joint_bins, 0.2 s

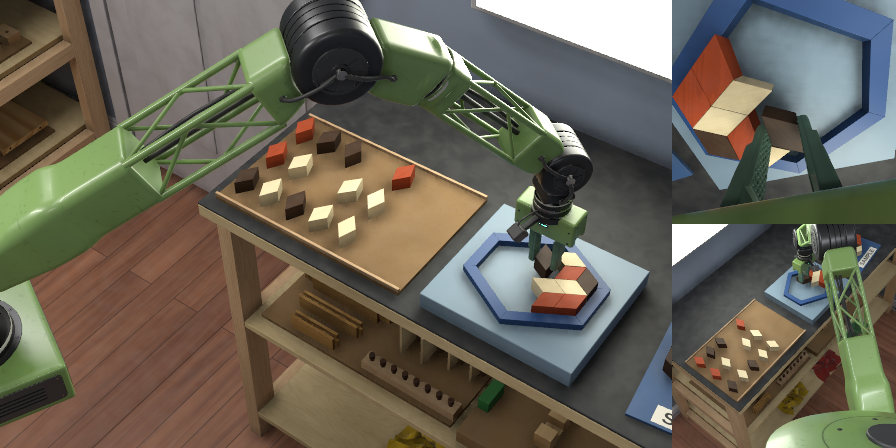R joints 14 57 77 1 45 -40, 997 -236 69, 1 1 -100, -43 90 0, 31. Torso joints 708. Base. Camera 121 -1264 1485, 30 64 -70, 89 -46 -4

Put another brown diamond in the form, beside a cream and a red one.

128 129 128 128 126 128 52 128 128 128 128
